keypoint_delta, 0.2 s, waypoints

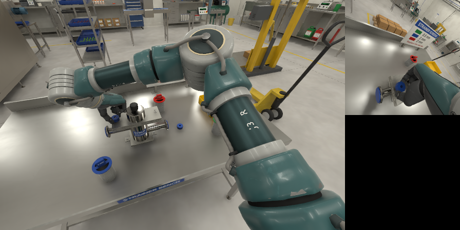R -219 374 392, 0 100 0, 40 0 92, 11, tips 16 28 124, 15 64 125, 6 44 68, -10 40 60, -21 40 55. Base. Camera 517, 0 68 74, 100 0 0

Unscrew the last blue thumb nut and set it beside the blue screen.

R501499500512501507488501491t502529489i506470487m500500497r500501497l500501498 B500500500
